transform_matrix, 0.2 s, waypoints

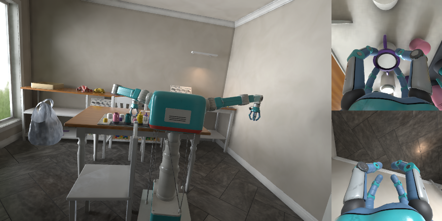R 306 -802 193, -1 1 -100, 95 -32 -1, 31, tips 0 -22 123, 22 0 123, 0 22 123, -22 0 123. L 473 413 63, 1 1 -100, -62 -79 -1, 53, tips 0 33 123, 33 0 122, 0 -34 122, -33 0 123. Base. Camera -1401 133 509, 98 -3 -19, -1 -99 12
right matrix: 0.321 0.947 -0.010 0.306 0.947 -0.321 0.008 -0.802 0.005 -0.012 -1.000 0.193; gripper: 0.031; thumb: 0.000 -0.022 0.123; index: 0.022 0.000 0.123; middle: 0.000 0.022 0.123; ring: -0.022 0.000 0.123
left matrix: 0.785 -0.619 0.009 0.473 -0.619 -0.785 0.007 0.413 0.003 -0.011 -1.000 0.063; gripper: 0.053; thumb: 0.000 0.033 0.123; index: 0.033 0.000 0.122; middle: 0.000 -0.034 0.122; ring: -0.033 0.000 0.123
base: 0.000 0.000 0.000

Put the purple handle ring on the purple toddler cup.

right matrix: 0.323 0.946 -0.005 0.306 0.946 -0.323 0.009 -0.802 0.007 -0.007 -1.000 0.193; ring: -0.021 0.000 0.123
left matrix: 0.775 -0.631 0.005 0.467 -0.632 -0.775 0.008 0.405 -0.001 -0.009 -1.000 0.123; gripper: 0.038; thumb: 0.000 0.011 0.114; index: 0.002 0.000 0.109; middle: 0.000 -0.002 0.109; ring: -0.001 0.000 0.108
